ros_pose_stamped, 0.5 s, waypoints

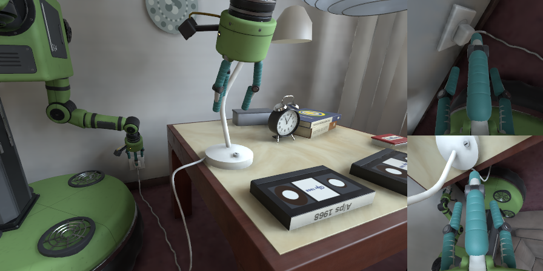R 477 -362 629, 2 42 -91, -6 -91 -42, 55. L 297 323 228, 0 40 -91, 86 -46 -20, 61. Camera 293 -716 690, 33 89 -32, 94 -35 0
right_pose: {position: {x: 0.4766, y: -0.3624, z: 0.6292}, orientation: {x: -0.976, y: 0.030, z: -0.006, w: 0.214}}
right_gripper: {position: 0.0548}
left_pose: {position: {x: 0.2974, y: 0.3228, z: 0.2279}, orientation: {x: -0.849, y: -0.487, z: -0.105, w: 0.178}}
left_gripper: {position: 0.0612}

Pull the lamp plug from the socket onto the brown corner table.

right_pose: {position: {x: 0.4766, y: -0.3623, z: 0.6292}, orientation: {x: -0.976, y: 0.030, z: -0.006, w: 0.214}}
left_pose: {position: {x: 0.3008, y: 0.3628, z: 0.1623}, orientation: {x: -0.849, y: -0.487, z: -0.104, w: 0.178}}
